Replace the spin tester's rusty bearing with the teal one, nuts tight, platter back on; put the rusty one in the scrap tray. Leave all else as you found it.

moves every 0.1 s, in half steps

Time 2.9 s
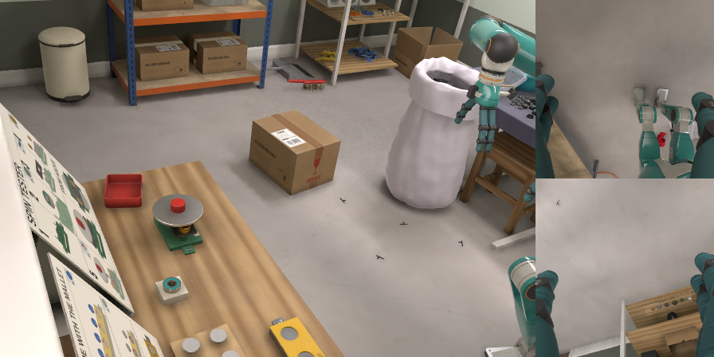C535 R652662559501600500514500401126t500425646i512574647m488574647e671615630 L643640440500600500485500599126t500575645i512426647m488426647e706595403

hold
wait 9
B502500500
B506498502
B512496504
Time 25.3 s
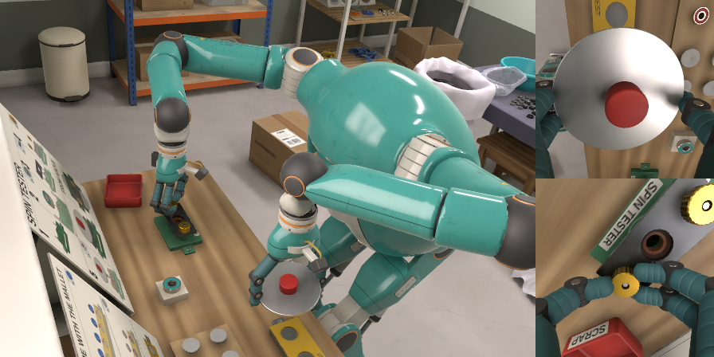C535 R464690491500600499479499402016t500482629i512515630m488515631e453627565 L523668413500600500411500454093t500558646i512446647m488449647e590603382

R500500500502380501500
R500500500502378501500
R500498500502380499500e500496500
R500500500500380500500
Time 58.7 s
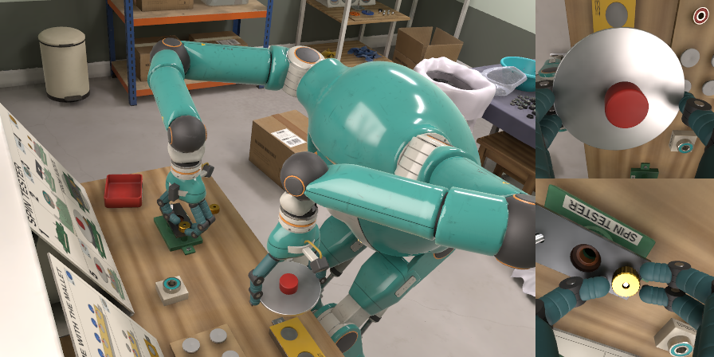C535 R473690474499600500579500438025t500479629i512521631m488520631e455624545 L523668413500600500411500454093t500558646i512447647m488449647e590602382

R502502501499622498500e500496500
R500500500499622498500
R500498500500620500500
R500500500498620501500e501494498
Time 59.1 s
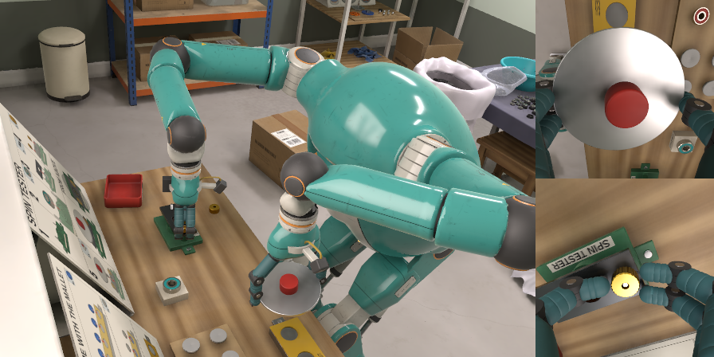C535 R473690474500600500501500400025t500479629i512521630m488520631e455623545 L523668413500600500411500454093t500558646i512447647m488449647e590603382

R502500499498620501500
R502500499498622501500e501490502
R502500499499622498500
R500500500499622498500
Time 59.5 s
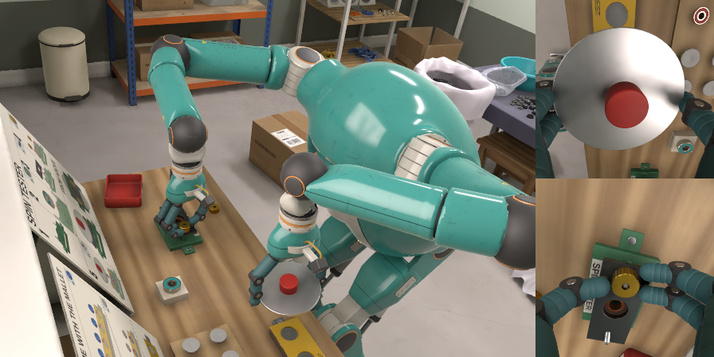C535 R473690473500600500423500436025t500479629i512521630m488520631e455622545 L523668413500600500411500454093t500558646i512447647m488449647e590603382

R500500500500622500500e501492498
R500500500498620501500
R502500499498620501500e501490502
R500500500499620498500
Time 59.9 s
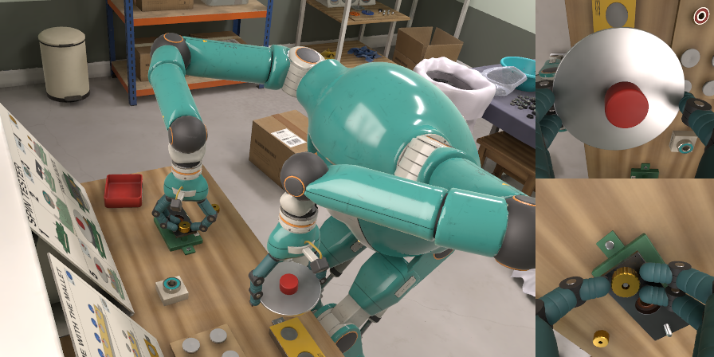C535 R473690473500600500402500521025t500479629i512521630m488520631e455620545 L523668413500600500411500454093t500558646i512447647m488449647e590603382

R499498498499620498500
R499500498498614501500e503490495
R500500500500572500500
R500500500500528500500
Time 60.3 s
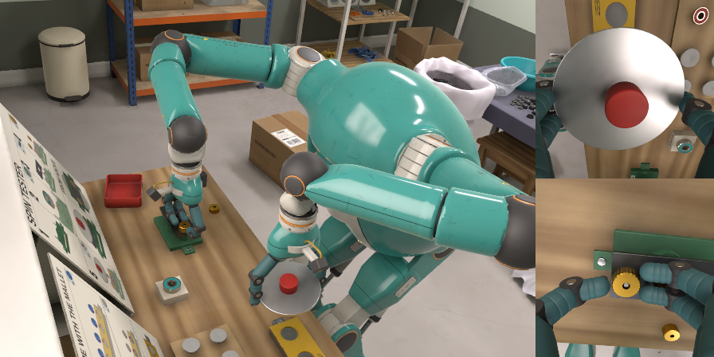C535 R473690473500600500443500582025t500479629i512521630m488520631e456618545 L523668413500600500411500454093t500558646i512447647m488449647e590602382

hold
hold
R501500502500494500500t500504500i500496500m500495499
R501500502500486500500t500505500i500495500
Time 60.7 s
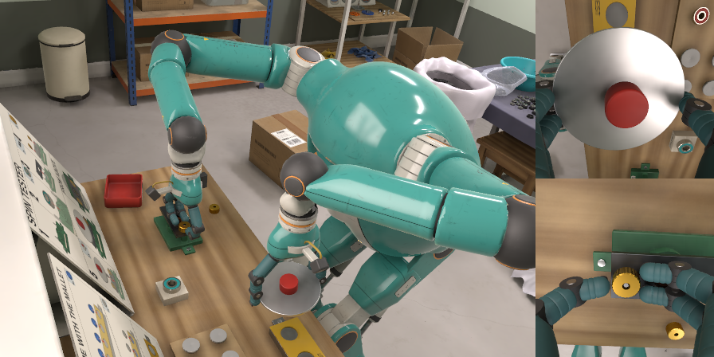C535 R473690473500600500443500582024t500479629i512520630m488520631e456619545 L523668413500600500411500454093t500558646i512447647m488449647e590602382

R500500500500454500500m500495499
R500500500500418500500t500499500i500495500m500495500
R501500502501396502500i500495500m500500501e499504502
R500500500501384502500t500500499i500499499m500499499
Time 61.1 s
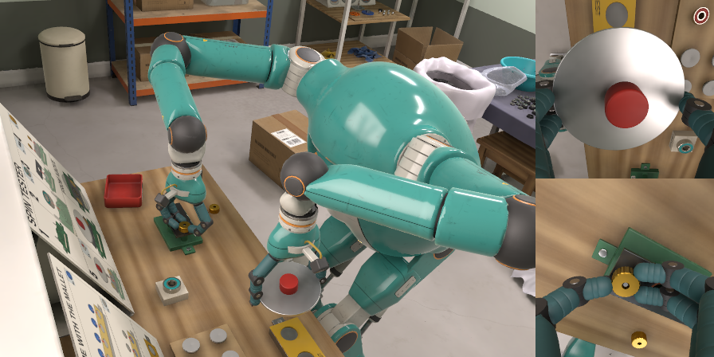C535 R473690474500600500410500543018t500480630i512515631m488515631e455620545 L523668413500600500411500454093t500558646i512447647m488449647e590603382

R500500500502380499500t500505497i500498498m500498498
R500500500502380499500t500509496i500496497m500495497e500502500
R500498500500380500500t500509496i500494497m500494497
R500498500500380500500t500509496i500493497m500493497
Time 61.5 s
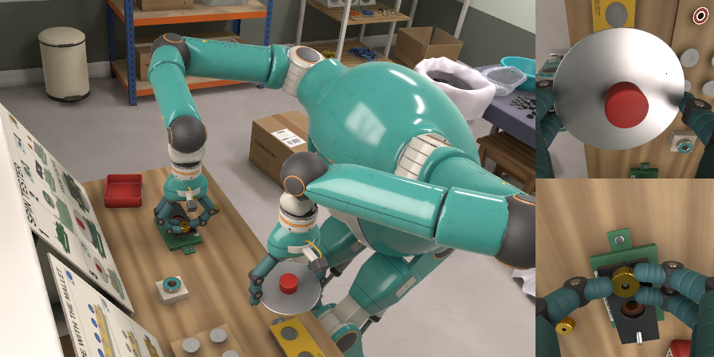C535 R473690474500600500410500457016t500482629i512515630m488516630e455621545 L523668413500600500411500454093t500558646i512447647m488449647e590602382

R500498500500378500500m500492497
R500498500502378501500e499502502
R500498500502378501500
R500498500502380499500
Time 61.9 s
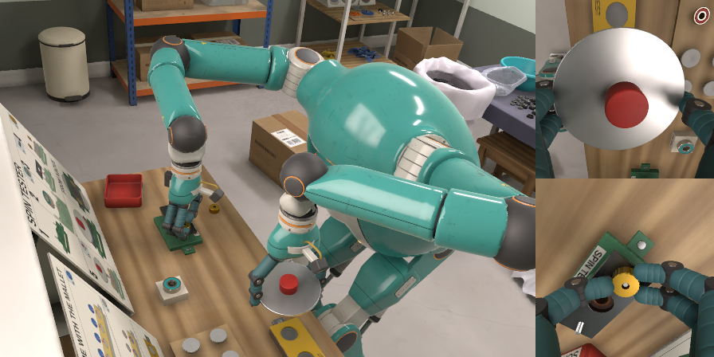C535 R473690474500600500477500403016t500482629i512515630m488516631e455623545 L523668413500600500411500454093t500558646i512447647m488449647e590603382

R500500500502378499500e500502500
R500500500500378500500
R500500500501378502500
R500500500502380501500
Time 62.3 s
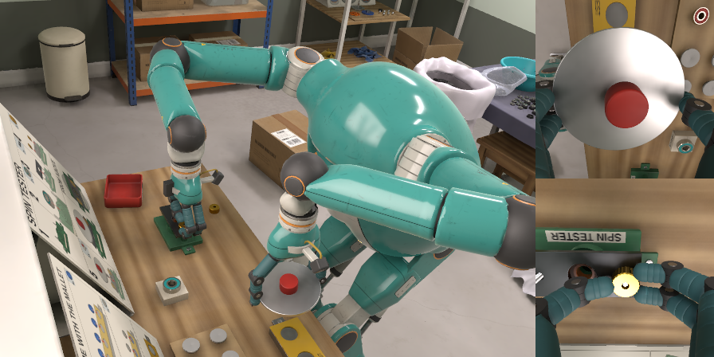C535 R473690474500600499562499422016t500482629i512515630m488515631e455624546 L523668413500600500411500454093t500558646i512447647m488449647e590603382

R500500500502380501500e501502496
R500500500502378499500
R500500500502378499500
R500500500501378502500e500500500
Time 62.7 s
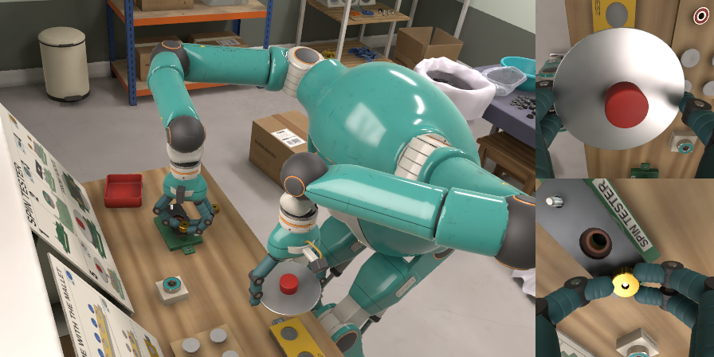C535 R473690473501600500600499499016t500482629i512515630m488515631e455625545 L523668413500600500411500454093t500558646i512447647m488449647e590603382

R500500500501380502500
R500500500501380502500
R500500500501380502500e500502500
R500500500501378502500
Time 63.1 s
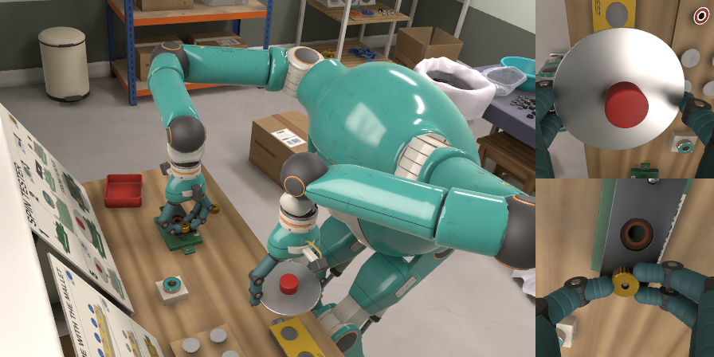C535 R473690473500600500563500577016t500482629i512515630m488515631e455626545 L523668413500600500411500454093t500558646i512447647m488449647e590602382

R500500500501380502500
R500500500500388500500
R500500500500430500500e500498500
R500500500500472500500
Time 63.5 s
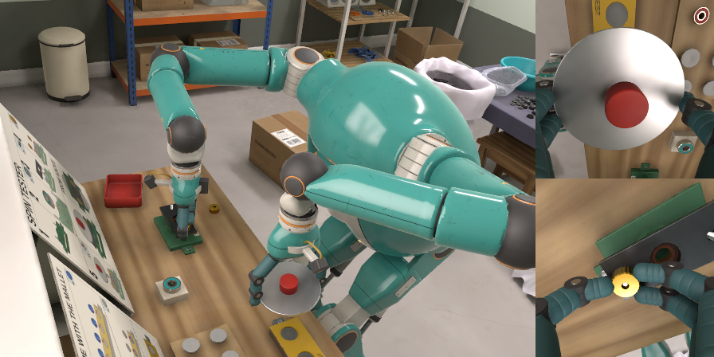C535 R473690473500600500494500600016t500482629i512515630m488515631e455626545 L523668413500600500411500454093t500558646i512447647m488449647e590602382

Rt500507497i500494497m500493496
Rt500505498i500495498m500494497
R500500500498502501500t500504498i500496498m500495497
R500500500498506501500t500502499i500499499m500498499
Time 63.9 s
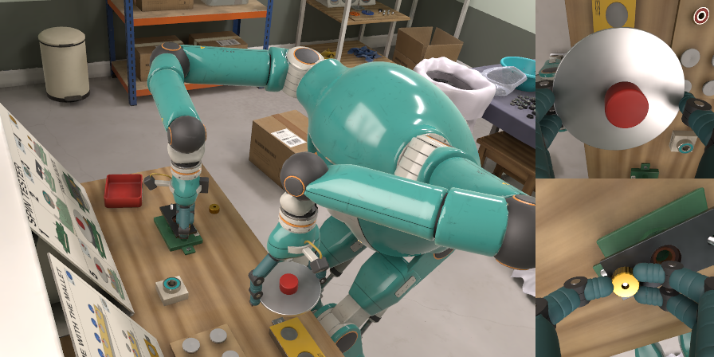C535 R473690473500600500492500600016t500482629i512515630m488515631e455626545 L523668413500600500411500454093t500558646i512447647m488449647e590602382

R500500500500514500500t500499500i500501500m500501500
R500500500500546500500t500498500i500503500m500502500
R500500500500580500500t500497500i500504500m500504500
R500500500498604501500t500497500e499494504
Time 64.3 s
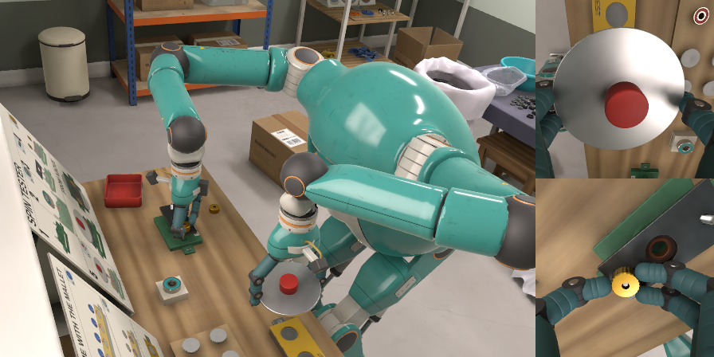C535 R473690473500600500525500597020t500480629i512517630m488517631e455626545 L523668413500600500411500454093t500558646i512447647m488449647e590603382

R498500501498614501500
R498498501500618500500i500502500m500502500
R500500500499622498500i500501500e501494498
R500500500498622499500
